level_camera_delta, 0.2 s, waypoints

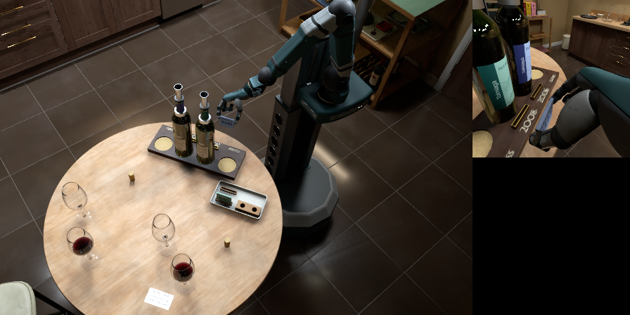R 20 1314 1133, -21 80 -56, -94 1 35, 37, tips 15 11 124, 14 80 126, 6 45 63. Base. Camera 1451, 4 81 58, 100 -4 0

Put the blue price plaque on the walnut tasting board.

R501500498500500500485t501512499i502488499m500500500 B481500498
